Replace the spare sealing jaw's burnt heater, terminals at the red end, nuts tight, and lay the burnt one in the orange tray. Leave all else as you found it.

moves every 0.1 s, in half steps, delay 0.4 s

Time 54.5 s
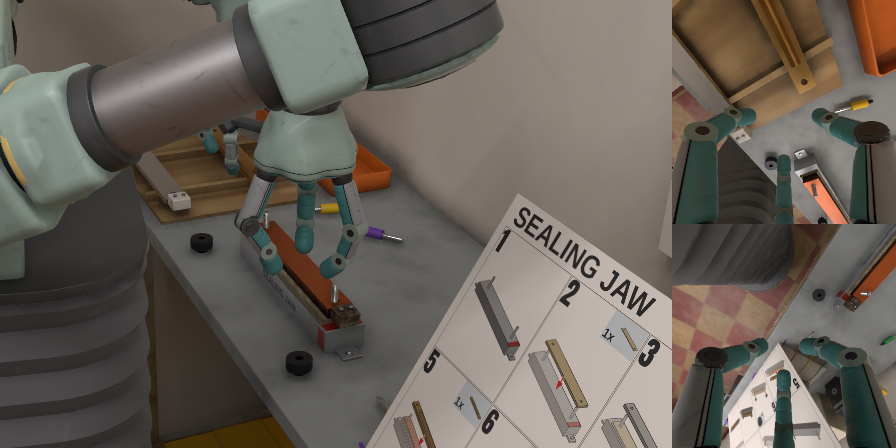C526 R498623481500600500588500547041t500471646i525514646m475514647e513545415 L474651604500600501590500544072t500544647i538478647m462478647e406589623

L550500351
L542500370
L534500393
L524500425
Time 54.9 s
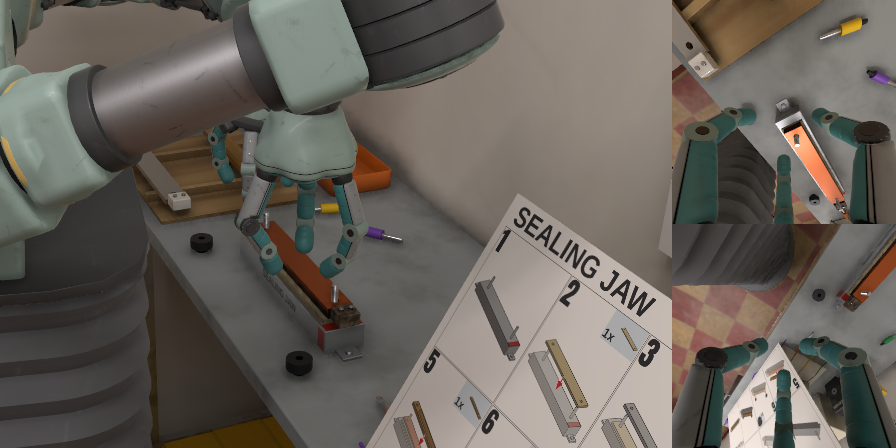C526 R498623481500600500588500547041t500471646i525514646m475514647e513545415 L482650575500600501590500544072t500544647i538478647m462478647e428593620

L514498450
L507498475
hold
hold
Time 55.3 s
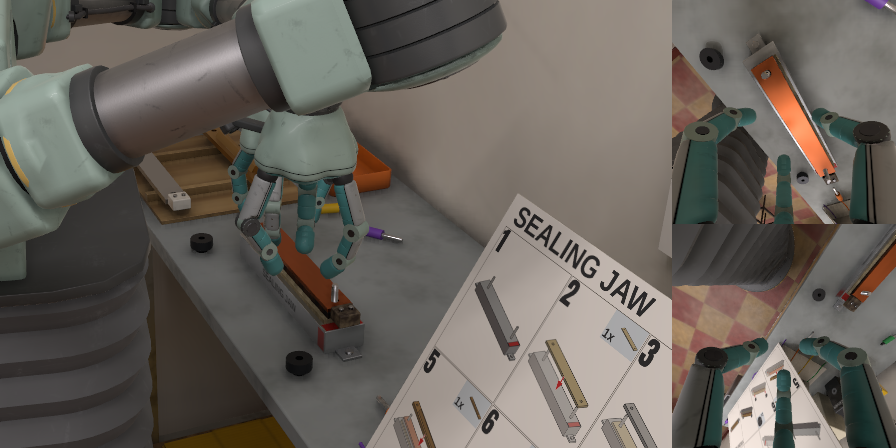C526 R498623481500600500588500547041t500471646i525514646m475514647e513545415 L490650551499600501590500544072t500544647i538478647m462478647e451597609

L498498498
hold
hold
L498508498
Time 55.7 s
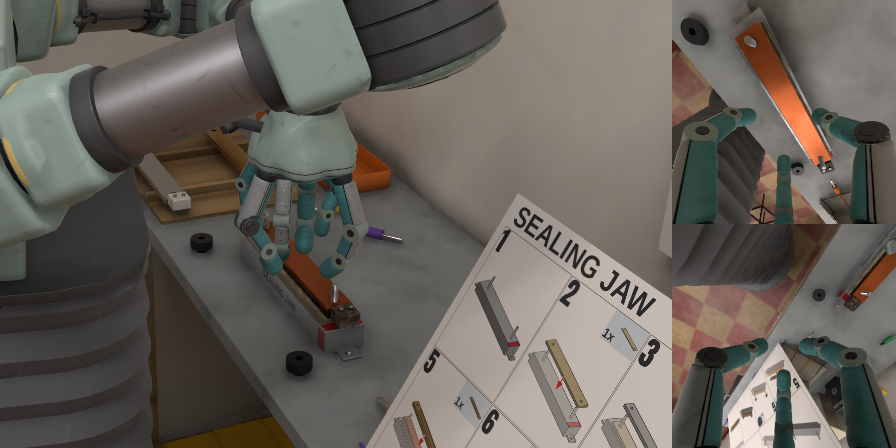C526 R498623481500600500588500547041t500471646i525514646m475514647e513545415 L492650545499600500590500544072t500544647i538478647m462478647e457598605

L498520498
L498538498500502500500
L498546498
L498542498
L498530498
L498514498500500498500
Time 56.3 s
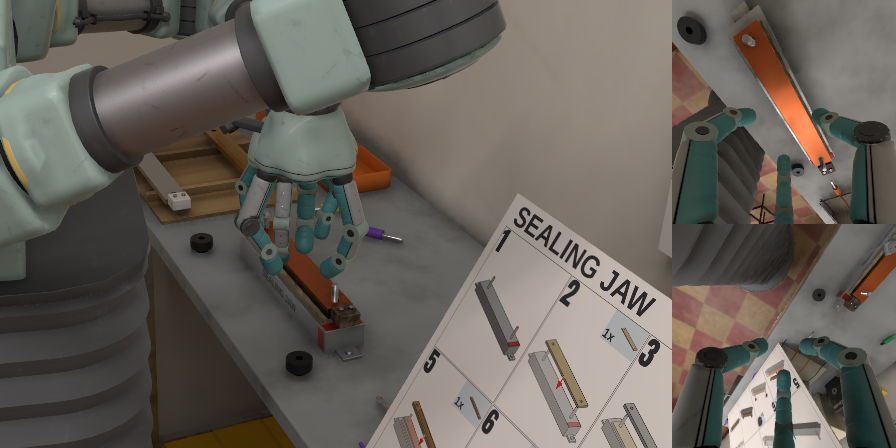C526 R498623481500600500588500547041t500471646i525514646m475514647e513545415 L492652545499600500590500544072t500544647i538478647m462478647e457599605

hold
hold
hold
L500498500t500496500i496502500m504502500
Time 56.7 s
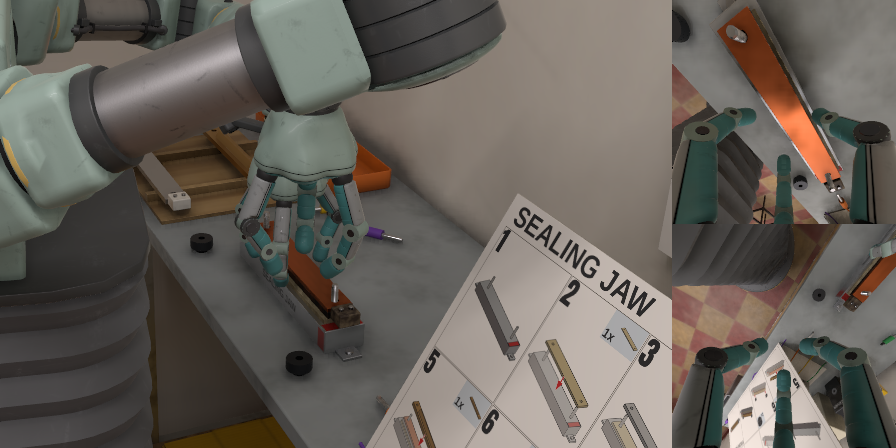C526 R498623481500600500588500547041t500471646i525514646m475514647e513545415 L492659545499600500590501543072t500544647i538478647m462478647e456603605

Lt500495500i495503500m504503500
Lt500495500m504503500
L498498498t500495500i495503500m504503500
Lt500498500i495503500m505502500
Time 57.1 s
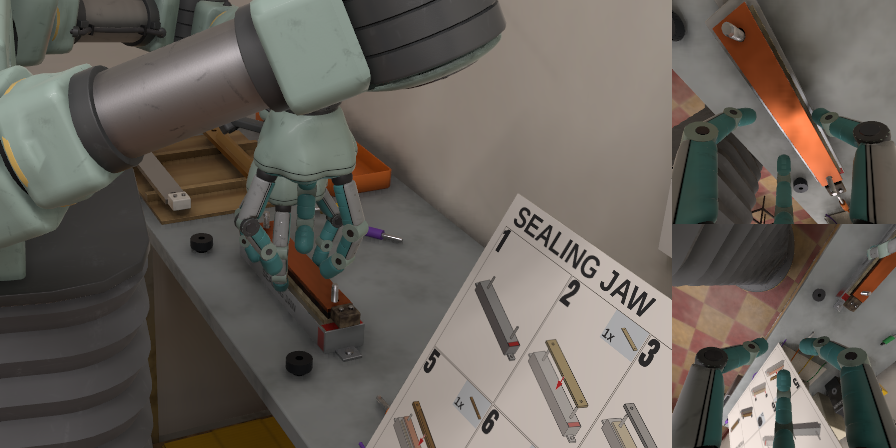C526 R498623481500600500588500547041t500471646i525514646m475514647e513545415 L492660545500600500590500543072t500544647i538478647m462478647e456604605

Lt500501500i495503500m505502500
Lt500501500i495503500m505502500
Li495503500m504503500
Li495503500m504503500
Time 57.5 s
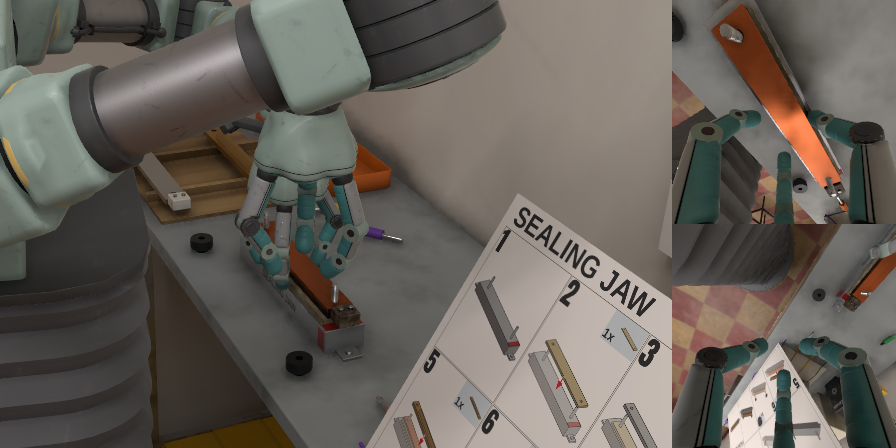C526 R498623481500600500588500547041t500471646i525514646m475514647e513545415 L492660545500600500590500543060t500539647i532481647m467481647e456604605

Li495503500m504503500
Li495503500m504502500
Li495503500m504502500
Li495503500m504502500
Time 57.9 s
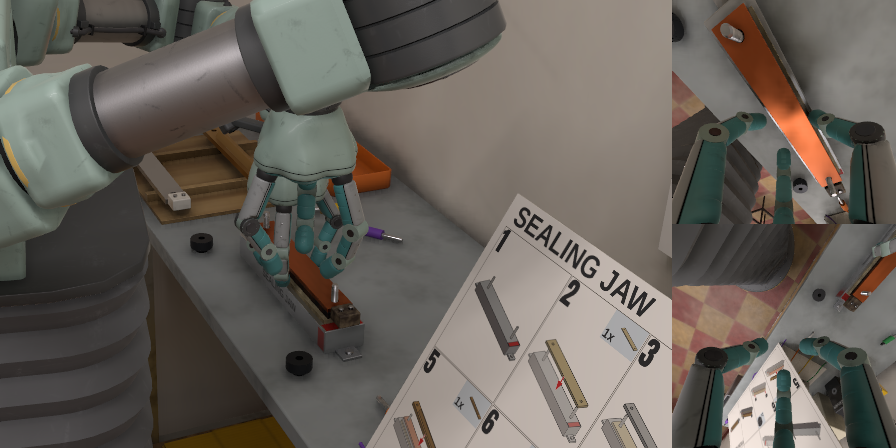C526 R498623481500600500588500547041t500471646i525514646m475514647e513545415 L492660545500600500590500543052t500540647i526485647m472484647e456604605

Li495503500m504503500
Li495503500m504503500
Li495503500m504503500
Li495503500m505502500
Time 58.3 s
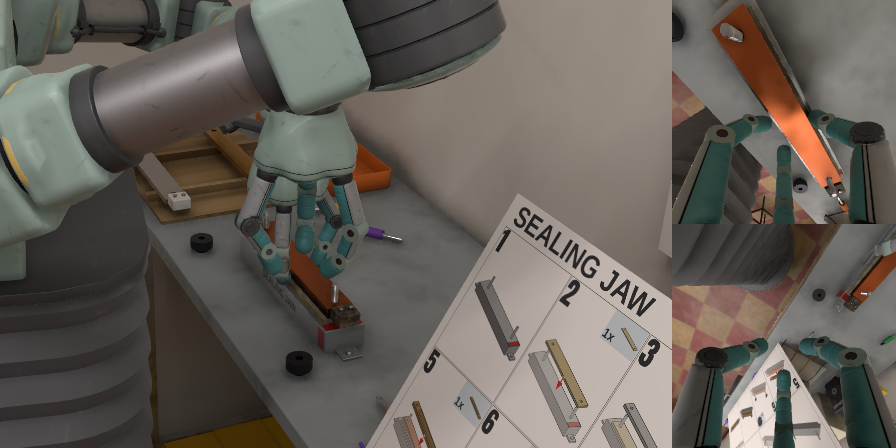C526 R498623481500600500588500547041t500471646i525514646m475514647e513545415 L492660545500600500590500543044t500540647i520488647m477487647e456604605

Li495503500m505502500
Li495503500m505502500
Li495503500m505503500
Li494503500m505503500
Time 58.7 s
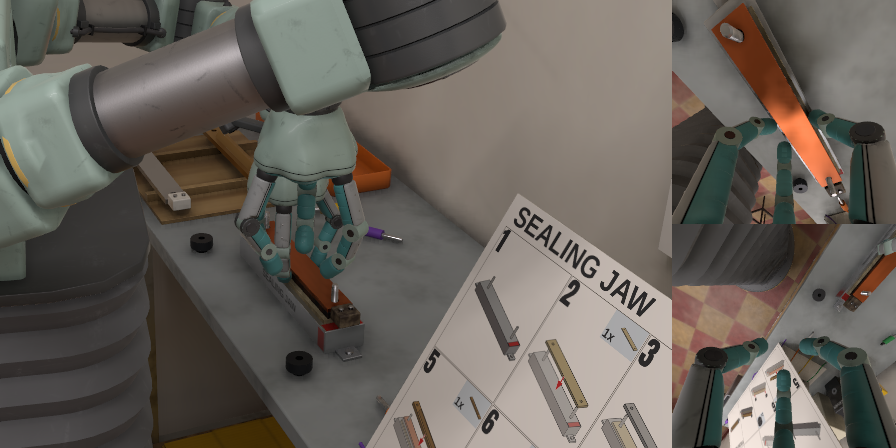C526 R498623481500600500588500547041t500471646i525514646m475514647e513545415 L492660545500600500590500543036t500540647i515491647m482490647e456604605

Li494504499m505503500
Li494504499m505503500
Lm505503500
Lm505503500
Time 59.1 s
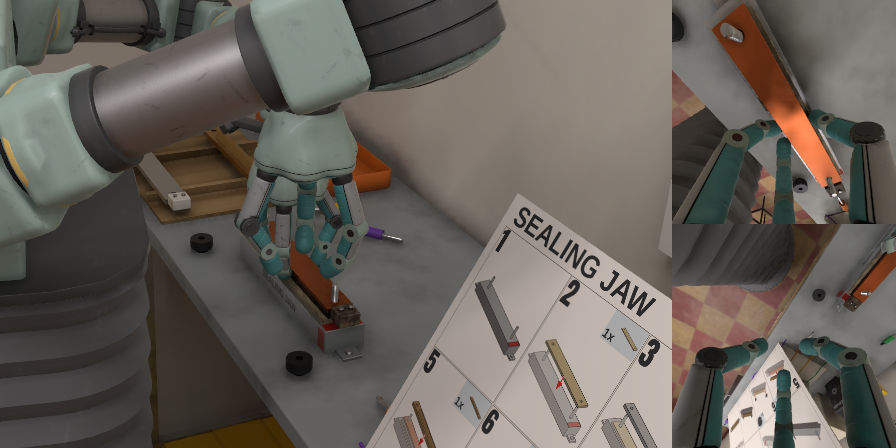C526 R498623481500600500588500547041t500471646i525514646m475514647e513545415 L492660545500600500590500543028t500540647i510494648m487492647e456604605

Lt500483496i481512486m517510488
Lt500468488i466520467m531519470
L500498498t500458479i458525448m539523451
Li459524450m538523454
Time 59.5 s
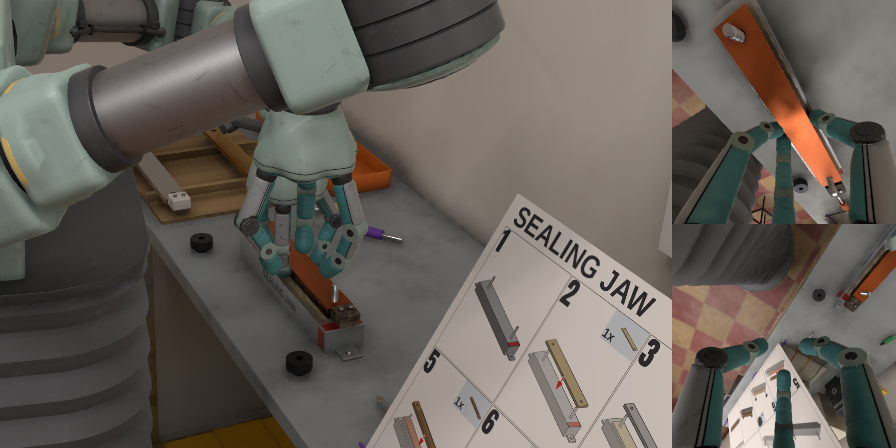C526 R498623481500600500588500547041t500471646i525514646m475514647e513545415 L492660545500600500590500543023t500541647i507495648m492495648e456604605

Li459525450m538523454
Lm538523455
hold
hold
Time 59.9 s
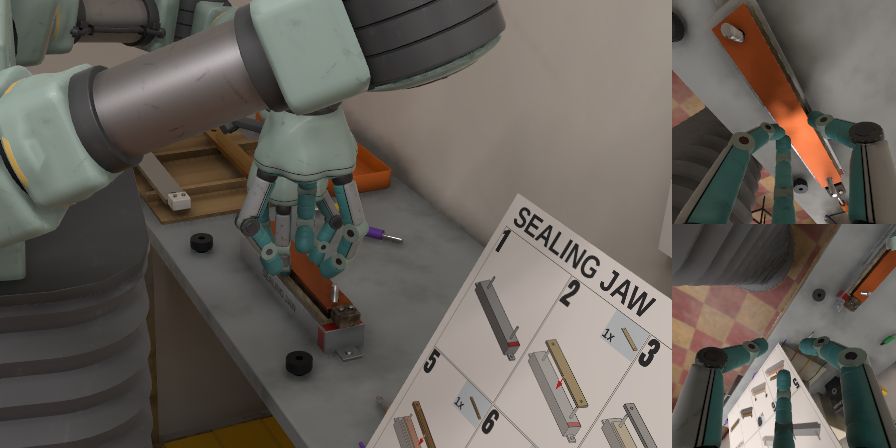C526 R498623481500600500588500547041t500471646i525514646m475514647e513545415 L492660545500600500590500543017t500537646i504496647m495496645e456604605

L498494498
hold
L498492498
L498490498
L498488498
L498486498
L500486498
L500484498
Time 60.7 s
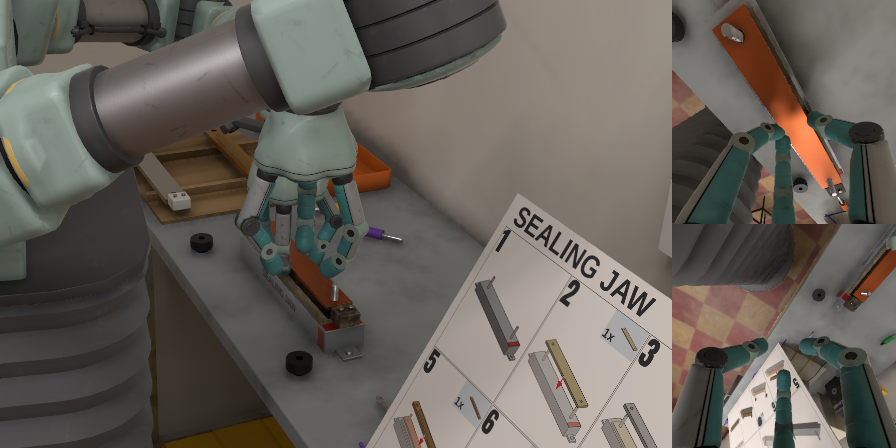C526 R498623481500600500588500547041t500471646i525514646m475514647e513545415 L492660545500600500590500543017t500537646i504496647m495496645e456604605

L500484498
L498484498
L498486498
L498488498
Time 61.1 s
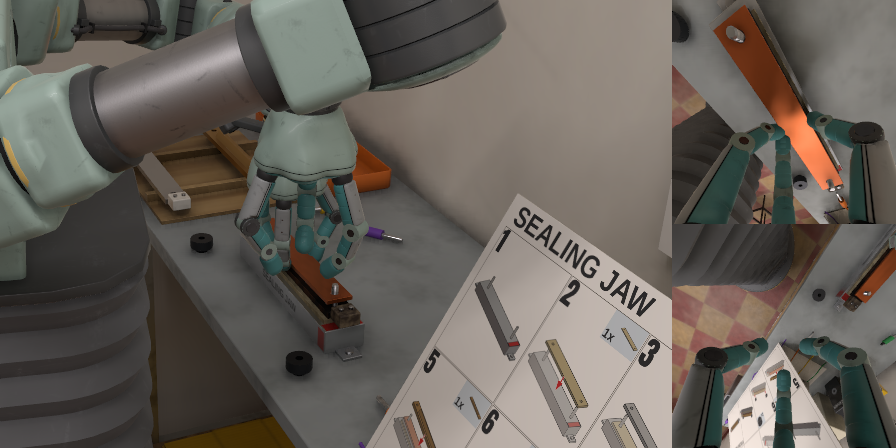C526 R498623481500600500588500547041t500471646i525514646m475514647e513545415 L492659545500600500590500543017t500537646i504496647m495496645e456603605

hold
hold
hold
L498492498502498502500
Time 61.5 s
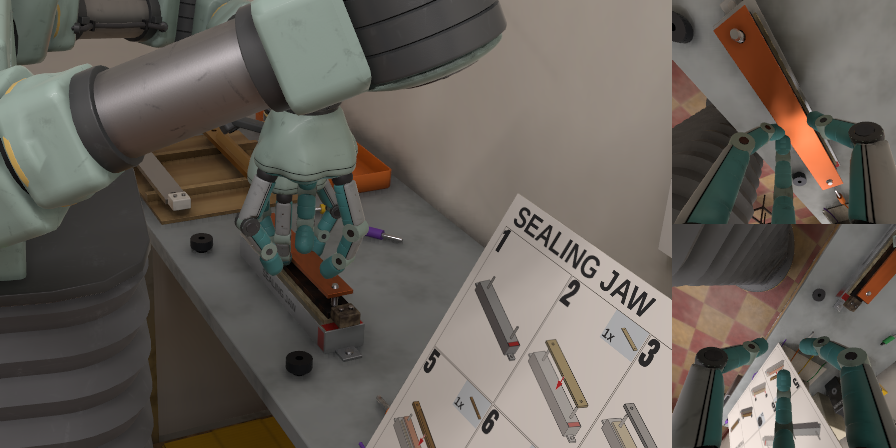C526 R498623481500600500588500547041t500471646i525514646m475514647e513545415 L492657545500600500590500543017t500537646i504496647m495496645e456602605

L498488498506498501500
L498482498
L500476496
L500474496
L500474498500500500500
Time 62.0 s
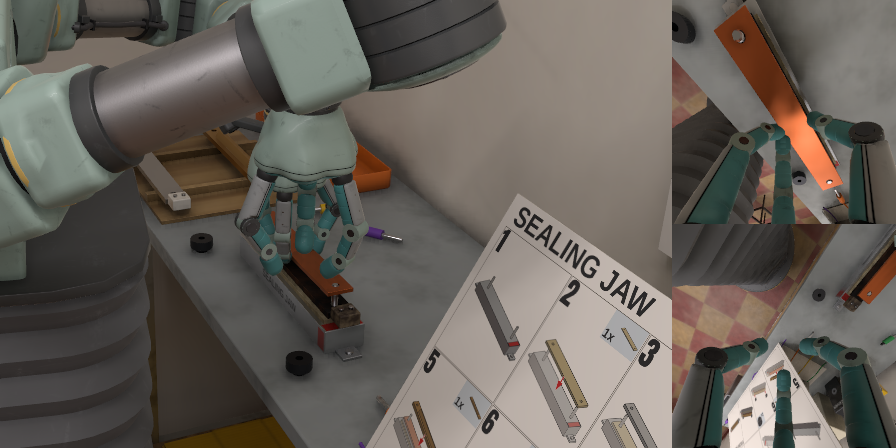C526 R498623481500600500588500547041t500471646i525514646m475514647e513545415 L492656545499600500590500544017t500537646i504496647m495496645e456602605

L498482498
hold
hold
hold
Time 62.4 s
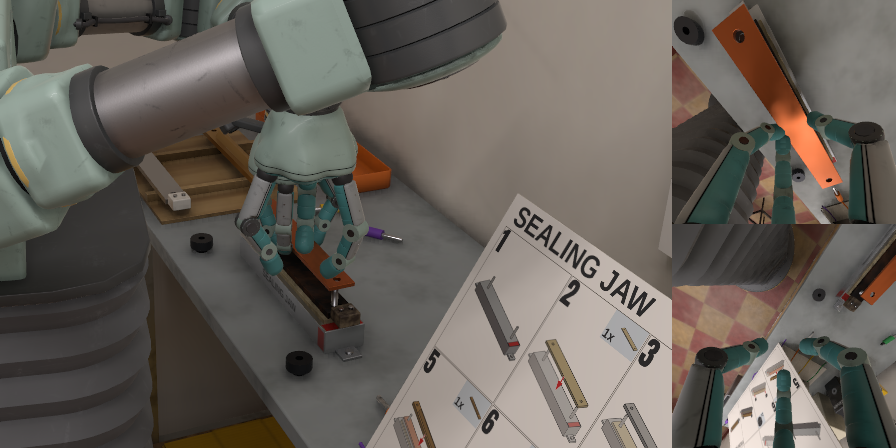C526 R498623481500600500588500547041t500471646i525514646m475514647e513545415 L492653545499600502590500544017t500537646i504496647m495496645e458599604

L491496511
L483496530
L467494562
L454494592
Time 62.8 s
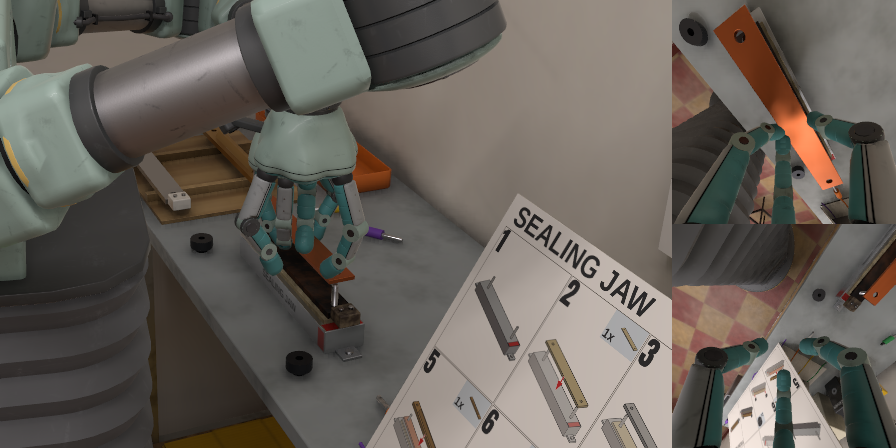C526 R498623481500600500588500547041t500471646i525514646m475514647e513545415 L492652545499600502590500544017t500537646i504496647m495496645e458598604

L441494617
L432494632
L431494637
L431492639
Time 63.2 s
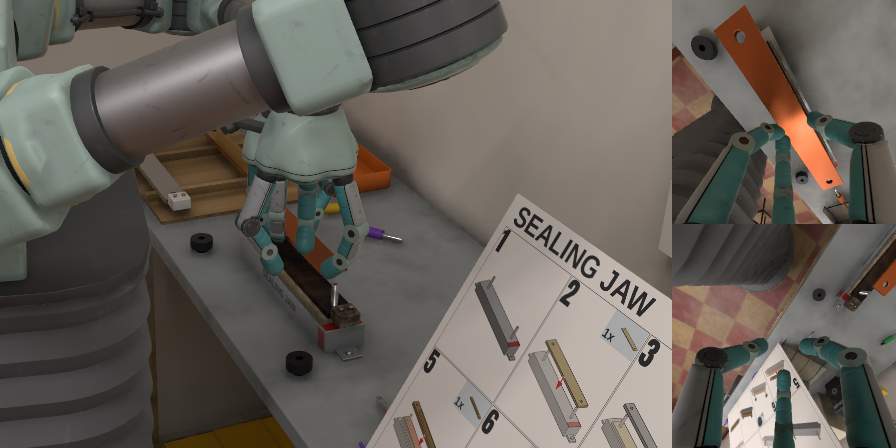C526 R498623481500600500588500547041t500471646i525514646m475514647e513545415 L489651552499600502590500544017t500537646i504496647m495496645e453597608

L431492637
L431492637
L431494637
L431498637
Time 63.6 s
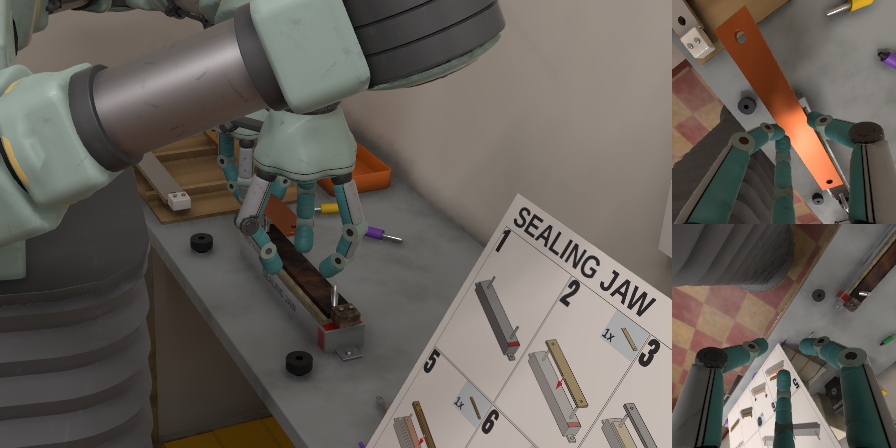C526 R498623481500600500588500547041t500471646i525514646m475514647e513545415 L478651575499600502590500544017t500537646i504496647m495496645e429594619

L431510635502502500500
L432524630
L439536618
L449542600
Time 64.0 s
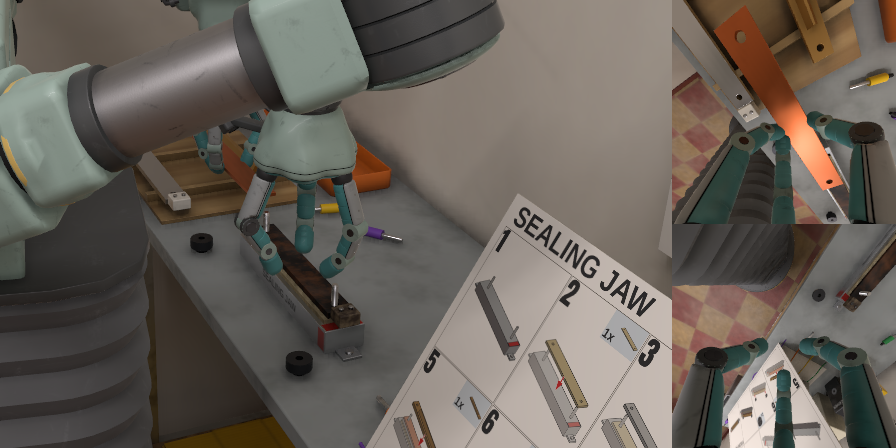C526 R498623481500600500588500547041t500471646i525514646m475514647e513545415 L466651600499600502590500544017t500537646i504496647m495496645e403589623

L460546575
L472548552
L483542528
L491532511
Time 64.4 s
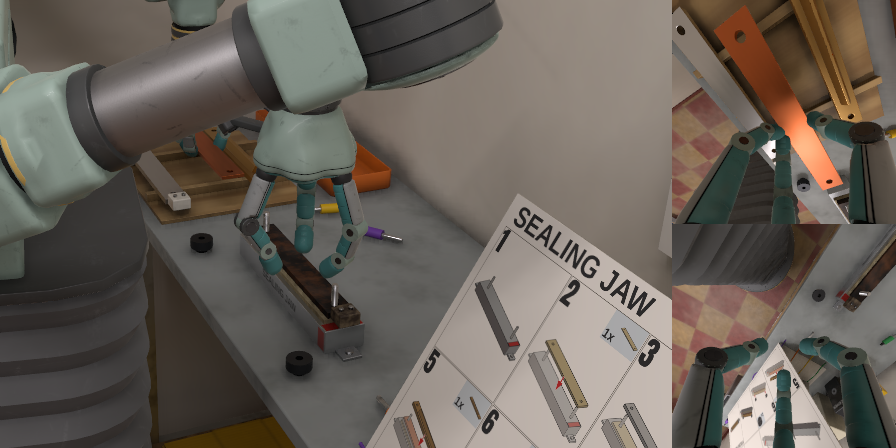C526 R498623481500600500588500547041t500471646i525514646m475514647e513545415 L455656623499600502590500543017t500537646i504496647m495496645e387585622

L498516500502500500500
L500508496t500469487i466521465m532519468
Lt500489497i486508491m513508492
Lt500501500i501500500m499500500
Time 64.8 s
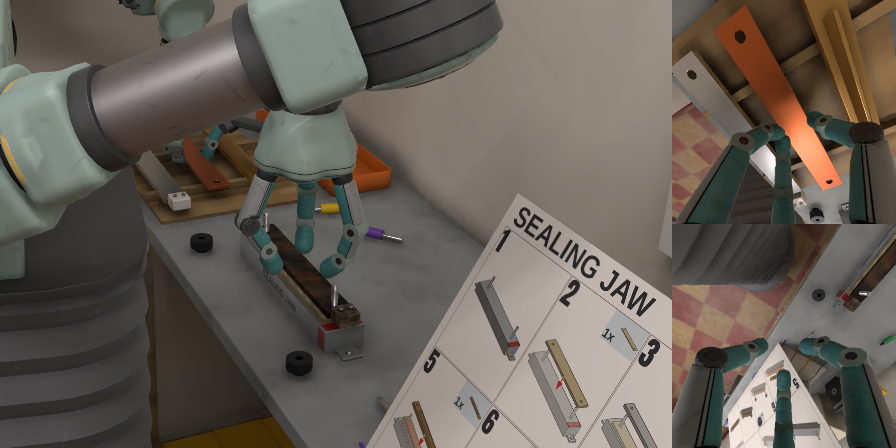C526 R498623481500600500588500547041t500471646i525514646m475514647e513545414 L450665632499600502590500543017t500537646i504496647m495496645e384585621

Lt500502500i501499500m498499500
Lt500502500i502499499m498499499
Lt500503500i503499499m497499499
L498498498t500512500i517492499m483491500
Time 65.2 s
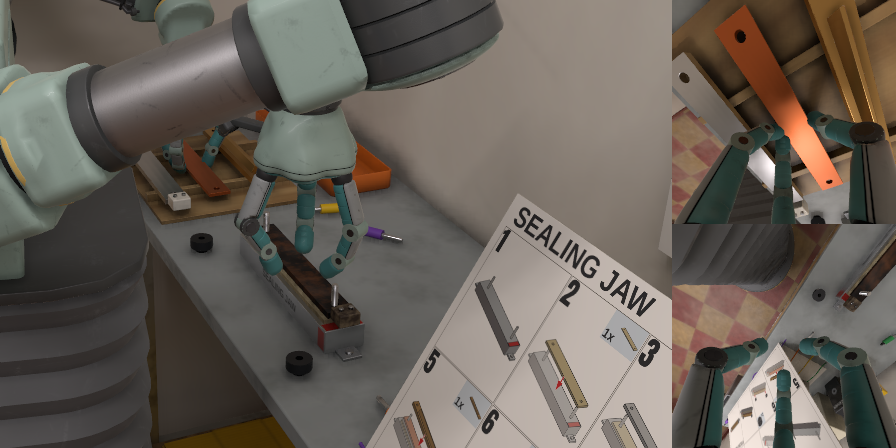C526 R498623481500600500588500547041t500471646i525514646m475514647e513545414 L450667632499600503590500543019t500538646i505495647m495495646e385586621

Lt500515500i532484498m470485500
Lt500510500i528485499m474487500
Lt500501500i515492500m486493500
Lt500496500
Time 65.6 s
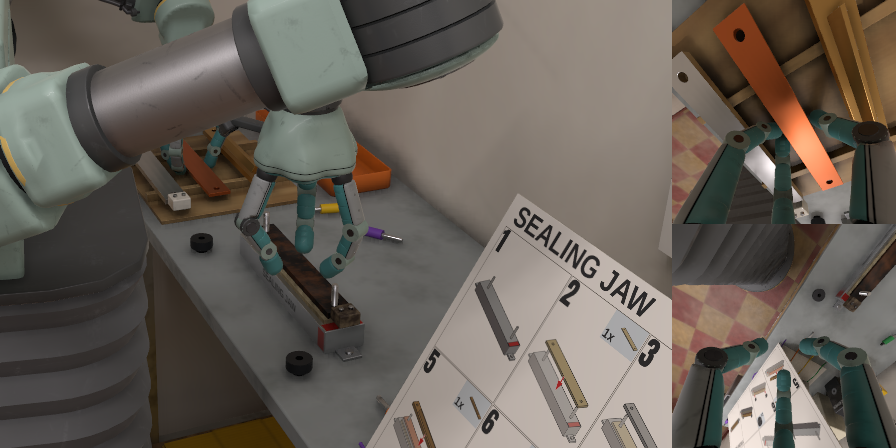C526 R498623481500600500588500547041t500471646i525514646m475514647e513545415 L451667632499600503590500543026t500542646i508493647m491493646e385586621

Lt500494501
Lt500493501m500499501
Lt500493500i499500500
Lt500493500
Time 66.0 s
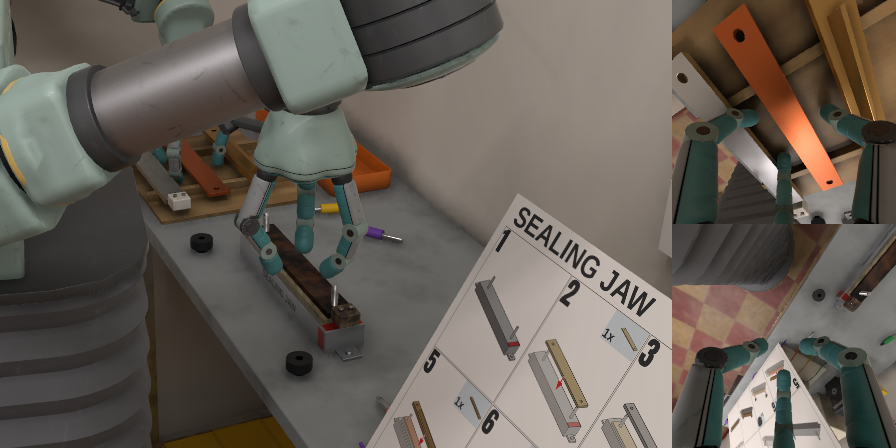C526 R498623481500600500588500547041t500471646i525514646m475514647e513545415 L451667632499600503590500543073t500553646i535479646m466481646e385586621

Lt500495500
Lm500499500
hold
hold
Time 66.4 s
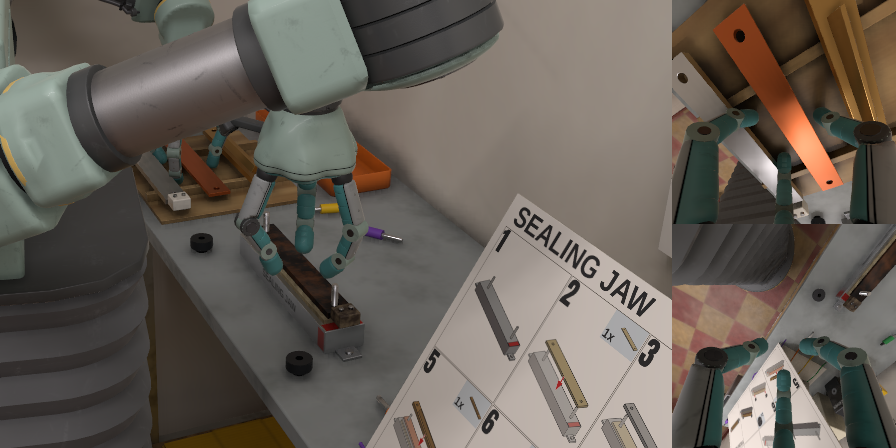C526 R498623481500600500588500547041t500471646i525514646m475514647e513545415 L451667632499600503590500543067t500544647i535480646m465480647e385586621

hold
L498484498498500500500t500503500i503498500m496496500
L500468496498500498500m495496500
L505450487t500503500m495496500
L511442473498500496500m499500500
L521446451498500498500
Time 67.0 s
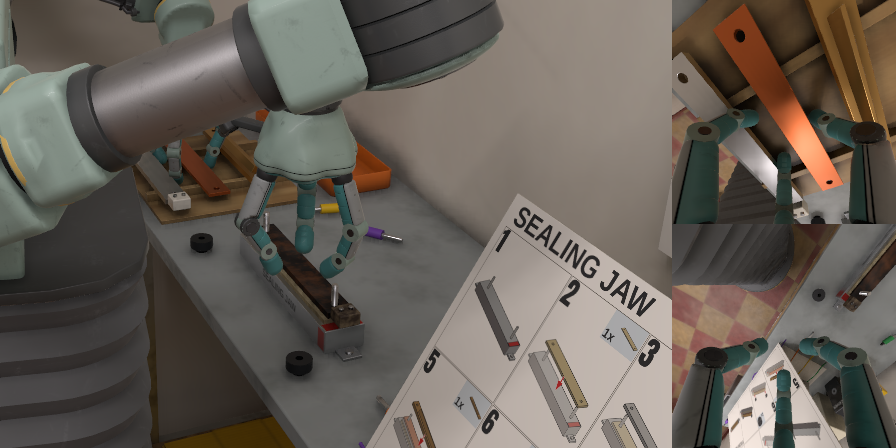C526 R498623481500600500588500547041t500471646i525514646m475514647e513545415 L450667632499600502590500543065t500541647i535480646m465480647e385586621

L532458428
L545466400
L557466381
L563466366
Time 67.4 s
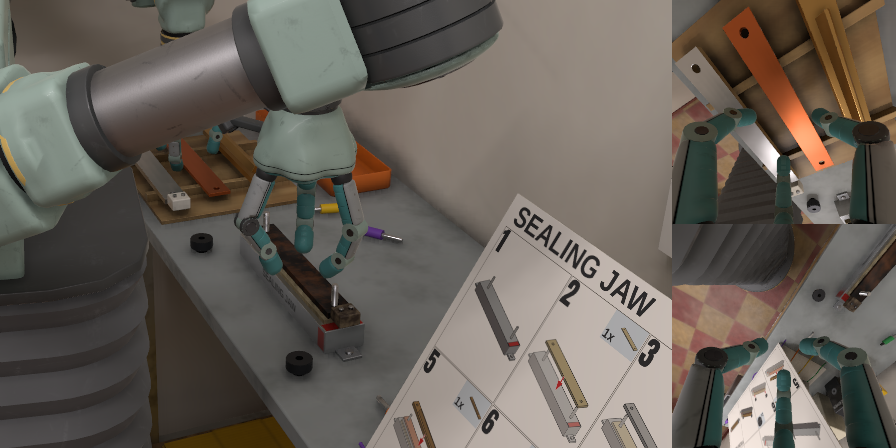C526 R498623481500600500588500547041t500471646i525514646m475514647e513545415 L452660629500600501590500543072t500544647i537478646m461477647e383584621

L565468360e602518511
L566474358498500500500e616516507
L566480358e631512499
L566488358e646520488
